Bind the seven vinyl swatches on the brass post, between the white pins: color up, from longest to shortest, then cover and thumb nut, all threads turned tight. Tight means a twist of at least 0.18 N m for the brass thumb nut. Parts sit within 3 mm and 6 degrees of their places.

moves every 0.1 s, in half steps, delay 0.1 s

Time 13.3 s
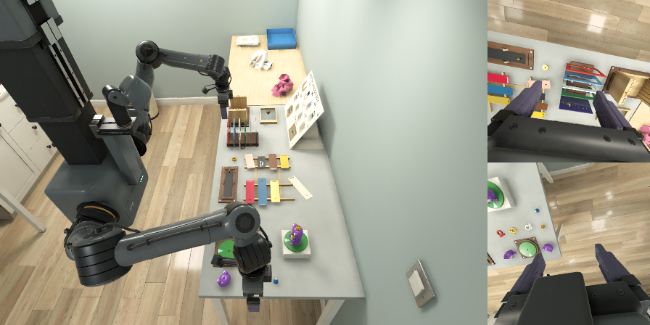C545 R495694321500600500497500400094e420626315 L464710550500600499503501600094e390626543

hold
R500498500 L500498500
R500492500e500492500 L500492500e500492500
R500484500e500484500 L500484500e500484500
R500478500e500476500 L500478500e500476500
R500472500e500470500 L500472500e500470500
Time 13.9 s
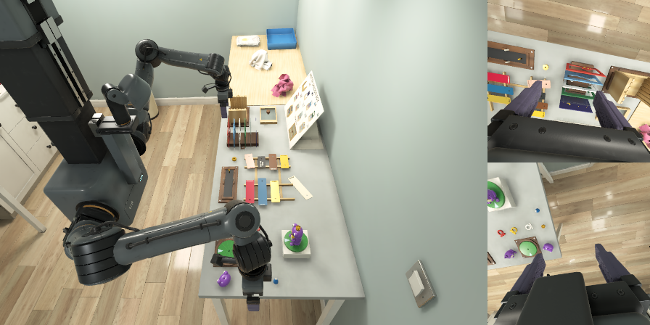C545 R495693321500600500497500400094e420624315 L464708550500600499503501600094e390624543

R500464500e500464500 L500464500e500464500
R500458500e500460500 L500458500e500460500
R500450500e500456503 L500452500e500456497
R500450500e502456504 L500452500e500456497
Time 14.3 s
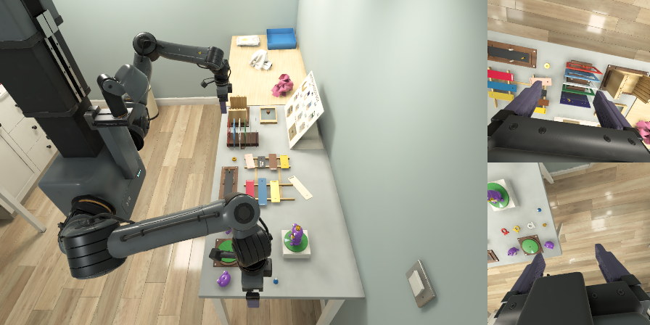C545 R495683321500600500497500400094e420614316 L464699550500600499503501600094e390614543

R500456500e500458503 L500456500e500458500
R500460500e500460500 L500458500e500460500
R500462500e500460500 L500460500e500460500
R500462500e500460500 L500460500e500460500
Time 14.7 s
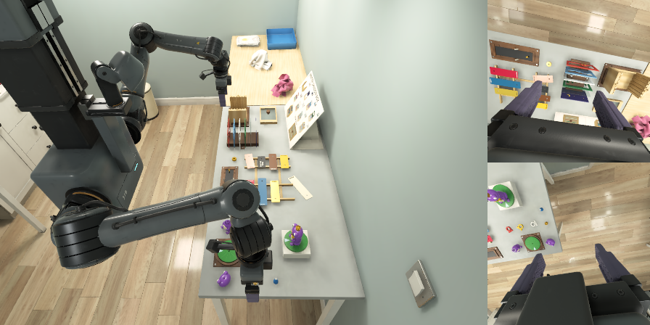C545 R495674321500600500497500400094e420607316 L464690550500600499503501600094e390607543

R500458500e502460501 L500460500e500460500
R500460500e500462500 L500462500e500460500
R502460501e502462501 L500460500e500460500
R500462500e500460500 L500460500e500462500
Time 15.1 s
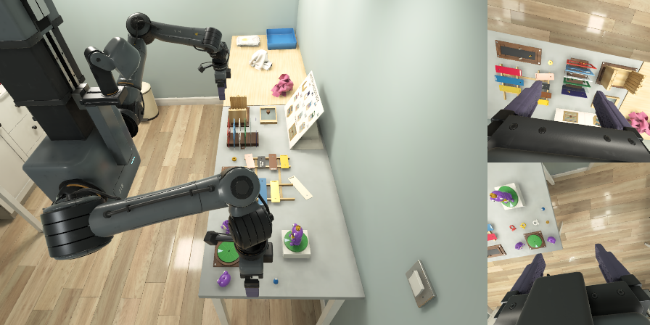C545 R495664321500600500497500400094e420596316 L464680550500600499503501600094e389596543

R500462500e500460500 L502462501e502462501
R500464500e501462498 L500464500e502462501
R500460500e500460500 L500460500e500460500
R500460500e500460500 L500460500e500460500
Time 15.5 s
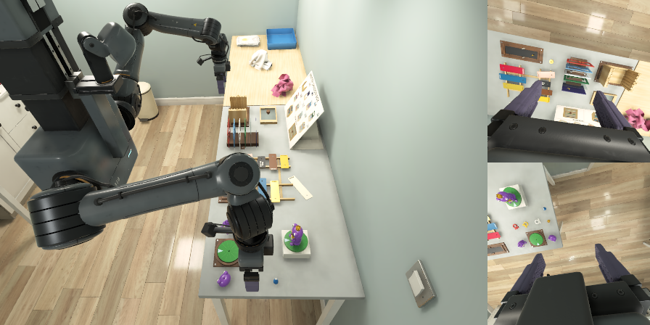C545 R495657322500600500497500400094e420589316 L464672550500600499503501600094e390589543

R500460500e500460500 L500460500e500460500
R500460500e500460500 L500460500e500460500
R500460500e500460500 L500460500e500460500
R500462500e501460498 L500462500e500460500
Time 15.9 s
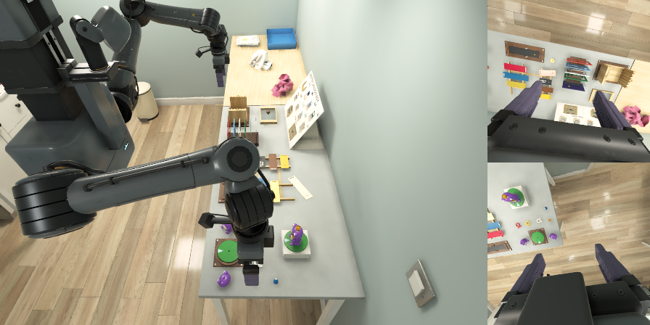C545 R495646321500600500497500400094e420578316 L464662550500600499503501600094e390578543

R500460500e500460500 L500460500e500460500
R500458500e502460501 L500458500e500460500
R500460500e500460500 L500460500e500460500
R500462500e500460500 L500462500e500460500
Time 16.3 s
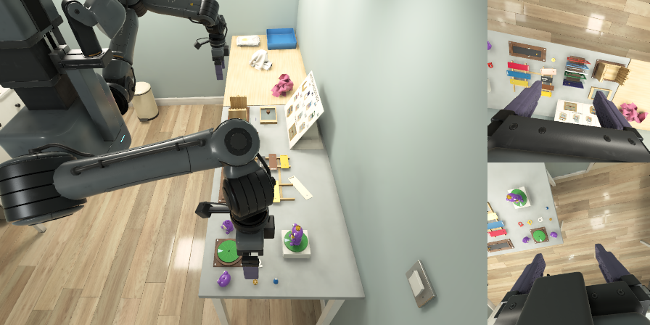C545 R495638322500600500497500400094e420571316 L464654550500600499503501600094e390571543

R500462500e500460500 L500462500e500460500
R500460500e500462500 L500462500e500460500
R500460500e500462500 L500460500e500460500
R500460500e500460500 L500460500e500460500
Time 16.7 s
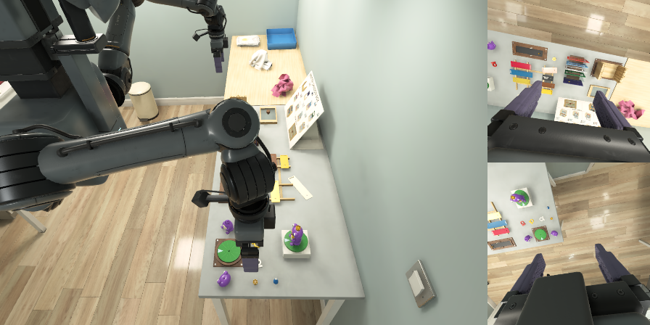C545 R495630322500600500497500400094e420562316 L464645550500600499503501600094e390562543

R500460500e500460500 L500460500e500460500
R500462500e500460500 L500462500e500462500
R500462500e500462500 L500462500e500462500
R500460500e500462500 L500462500e500462500
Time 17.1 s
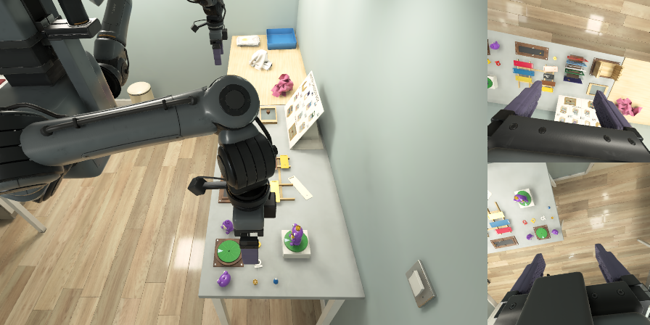C545 R495620321500600500497500400094e420551316 L464635550500600499503501600094e390551543

R500464500e501462498 L500464500e500464503
R500472500e499464494 L500472500e501466506
R500480500e499472494 L500480500e502472504
R500488500e500484497 L500486500e502484501
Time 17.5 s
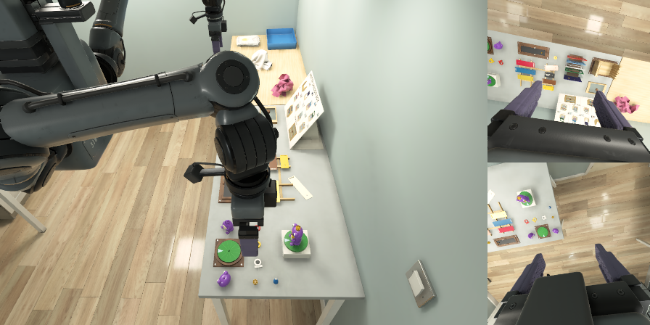C545 R495613322500600500497500400094e420545315 L464629550500600499503501600094e390545543

hold
hold
hold
hold
R500498500
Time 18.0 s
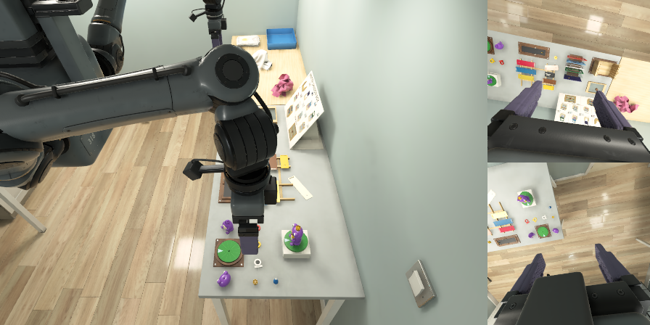C545 R495612322500600500497500400094e420543315 L464627550500600499503501600094e390543543

hold
B505503497
B513508492
B523514487
B533519482
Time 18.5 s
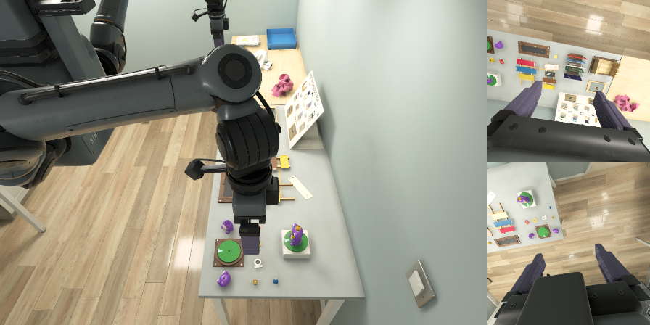C545 R497612322500600500496500400094e424543317 L470627550500600499504501600094e398543546

B541524477
B547527473
B552530471
B555531470
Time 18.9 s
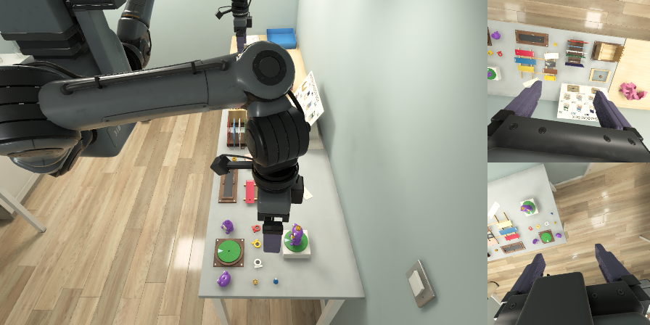C545 R507612322500600500489500401094e432543321 L494627552500600499510501599094e420543551

B555531469
B554531469
B551529471
B546526474
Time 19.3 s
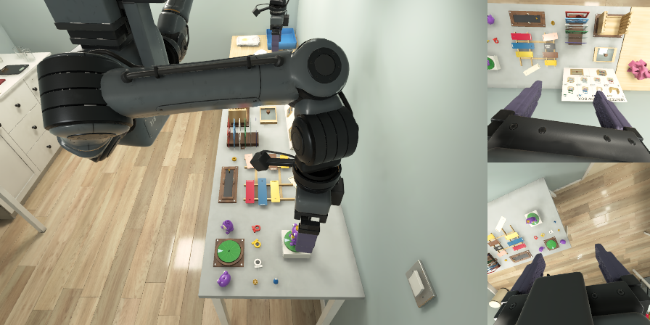C545 R524612321500600500479500402094e452543329 L536627551500600499521501598094e467543559

B539523477
B532519482
B523513487
B513507493
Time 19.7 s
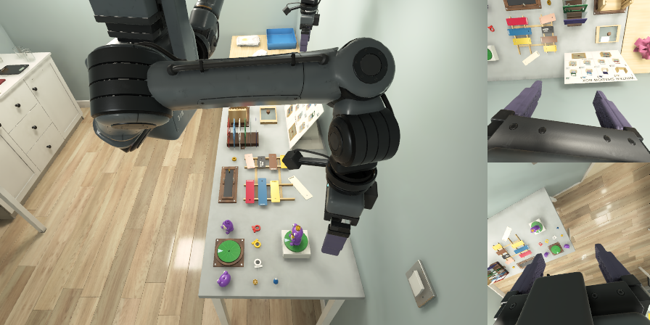C545 R535612320500600500473500404094e461543332 L562627549500600500527500596094e490543561

hold
hold
hold
hold
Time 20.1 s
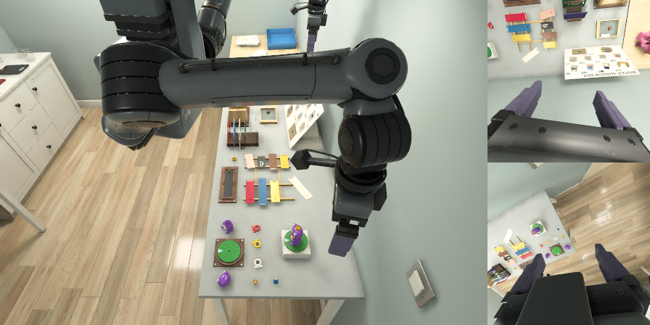C545 R535612319500600500472500404094e462543332 L564627548500600499528501596094e491543561

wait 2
L500502500
L500508504500502500500
L502516510
L502526516499504497500
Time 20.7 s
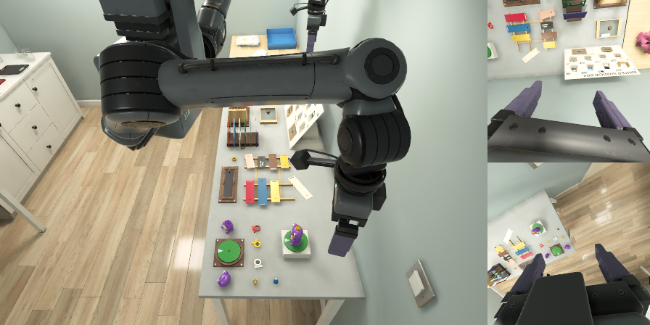C545 R536612320500600500472500404094e462543332 L564628549500600499529501596094e491544561

L504536521499506497500e499530526
L503546523499508497500e504538530
L504556526499510497500e503544532
L500568529499512497500e502550534
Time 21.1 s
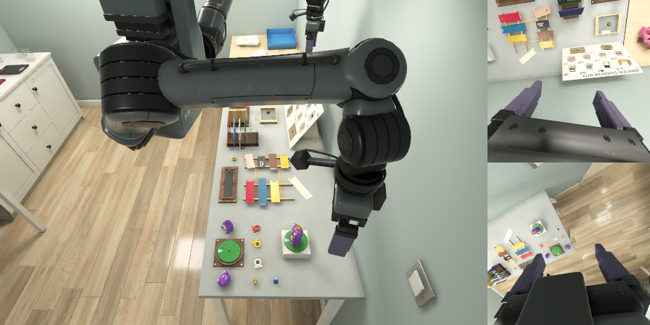C545 R536611320500600500472500404094e462543332 L565636553501600499533501594094e491550566

L498580530500512496500e500558535
L497588527500514496500e499566537
L491598525501516498500e501576538
L487606518501516498500e500582535
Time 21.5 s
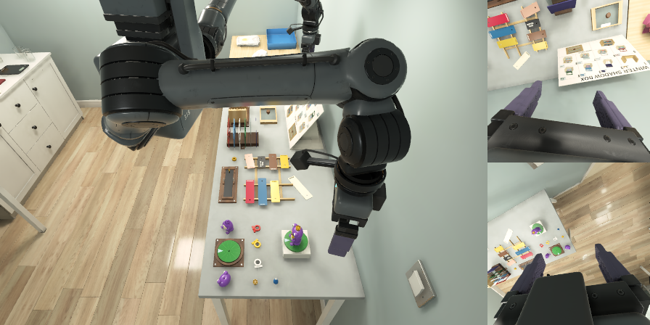C545 R536612320500600500472500404094e462543332 L564656560504600498543501590094e492567576

L483618512501518498500e497588531
L479624504501520498500e494596528
L473628492501522498500e489600524
L467632481503522499500e490602517
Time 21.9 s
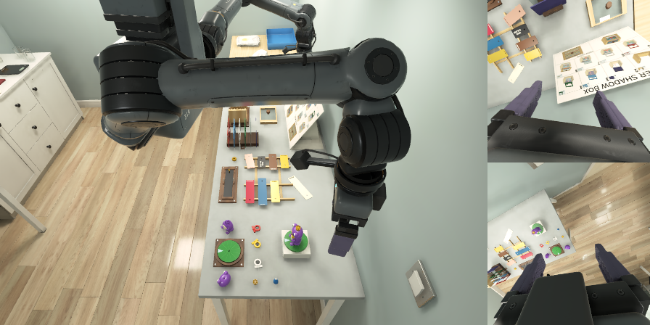C545 R536612320500600500472500404094e462543332 L561679562504600497554500584094e492582581

L463632470503524499500e491608509
L458630457502526501500e489608500
L452628445504526502500
L454620433504528502500
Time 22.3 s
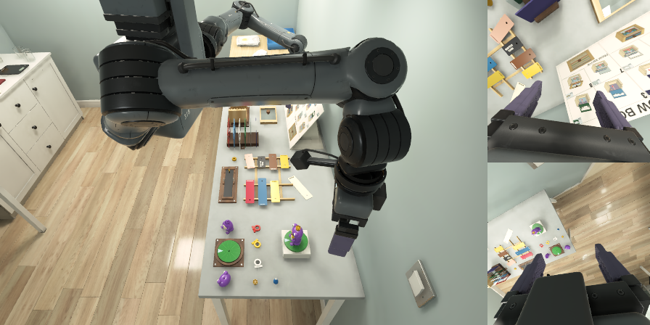C545 R536612320500600500472500404094e462543332 L552709555503600498569499572094e489607583

L445616422502528501500
L443608413502528501500e482602468
L439596407503530503500e481602460
L441586398501530503500e480594456
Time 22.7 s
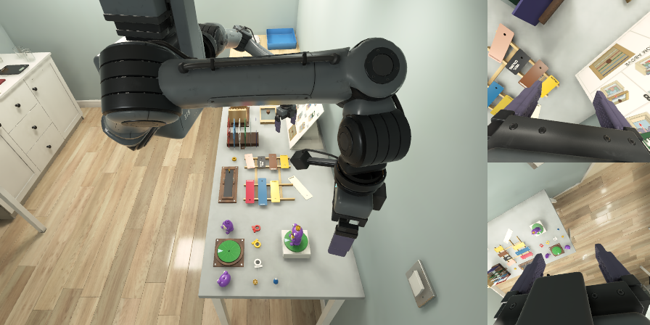C545 R536612320500600500472500404094e462543332 L539737535501600499585499553094e485636575

L444574396502530501500e480586452
L445562394502530501500e480580447
L447550395499528502500e481572445
L450538398499526502500e481564445
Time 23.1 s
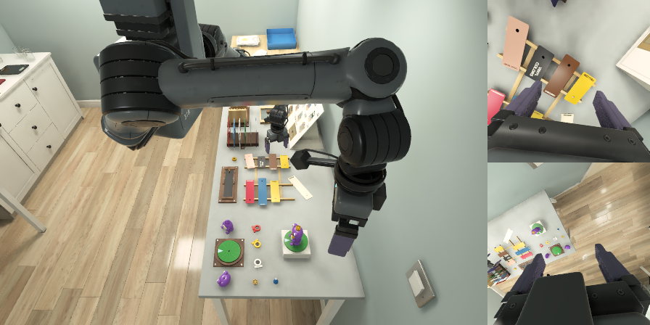C545 R536612319500600500472500404094e462543332 L526753512500600500595500531094e481654563

L454528402500524500500e483556446
L456522408500524500500e484548449
L461516416500522500500e487542452
L468510426500520500500e487534457
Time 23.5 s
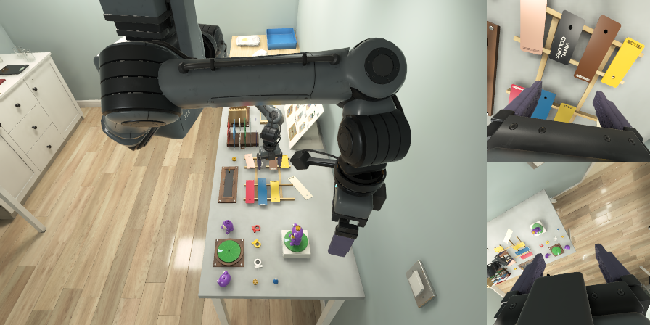C545 R536612320500600500472500404094e462543332 L516759491499600500599501513094e477666551

L472504435500516500500e487528461
L476502447501512498500e490522469
L481502459501510498500e493516477
L487500470500508500500e495512482
